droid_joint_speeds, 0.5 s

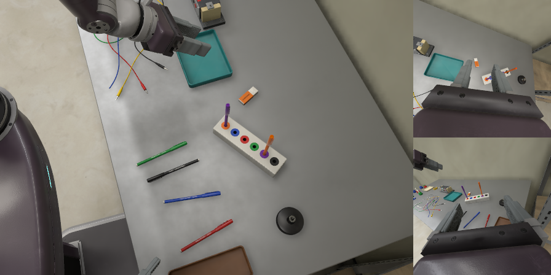R joints 50 60 37 128 -81 -85 136, 313 -148 1065, 78 60 -18, 60 -80 -4, 94. L joints 25 0 58 106 -32 -36 -159, 469 300 1115, 77 1 -64, 13 -98 14, 46. Torso joints 873. Camera 364 -160 1721, 10 37 -92, 96 -26 0

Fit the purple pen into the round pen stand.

[0.00, 0.00, 0.00, 0.00, 0.00, 0.00, 0.00, 0.00, -0.43, 0.41, 0.08, -0.40, 0.15, 0.36, -0.30, 0.69, 0.000]
